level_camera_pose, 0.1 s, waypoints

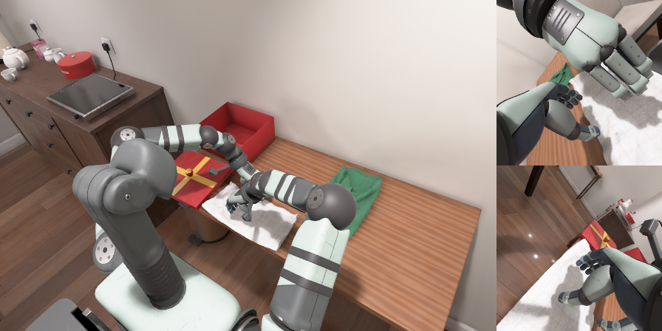R -116 805 649, 1 100 -1, -81 1 59, 57, tips 12 4 104, 18 74 105, 4 74 105, -11 74 102. L -71 803 731, 0 100 0, -84 0 54, 56, tips 13 -5 104, 18 -74 105, 3 -74 105, -10 -74 102. Base. Camera 863, -8 67 73, 99 11 0
R471701412501600499419501559057t500500500i500500500m500500500r500500500 L482701433500600500416500554056t500500500i500500500m500500500r500500500 B500500500

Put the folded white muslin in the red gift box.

R470704413500600500418501557056t500501500i500499500 L483703432500600500416501555057
